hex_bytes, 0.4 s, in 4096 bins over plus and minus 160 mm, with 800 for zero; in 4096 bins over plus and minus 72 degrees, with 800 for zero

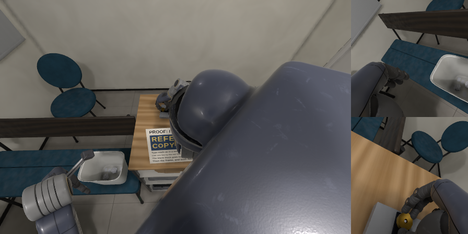R -80 732 597, 0 100 -1, -97 0 25, 21, tips 15 30 124, 24 66 125, 6 65 125, -10 40 61, -21 40 55. L -353 542 107, 0 100 0, 88 0 -47, 96, tips 15 12 123, 21 -106 124, 4 -106 125, -13 -107 122, -28 -104 102. Base. Head -62 54. Camera 771, 0 81 59, 100 0 0

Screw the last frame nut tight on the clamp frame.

7FE80F7FE7FC802CC4F148078117F380080080080080080080180C7D97FE8087E7800800800800800800000800800800800800800800800800800800800800800800800800800800800
